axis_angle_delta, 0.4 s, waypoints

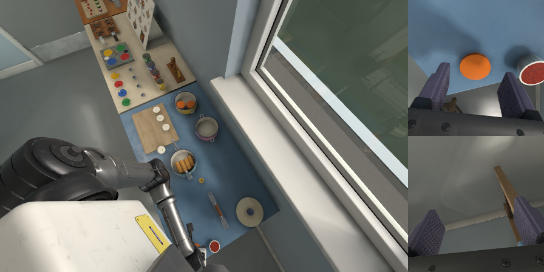R -289 -111 41, 0 0 -100, 42 91 0, 94. L 32 -76 59, 0 0 -100, 70 -72 0, 66. Base. Head 46 69. Camera 199 40 878, 25 26 -93, 72 -69 0

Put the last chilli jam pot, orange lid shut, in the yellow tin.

right position: 0.0 0.0 0.0
left position: -1.1 -1.2 -4.5
base: 0.0 0.0 0.0
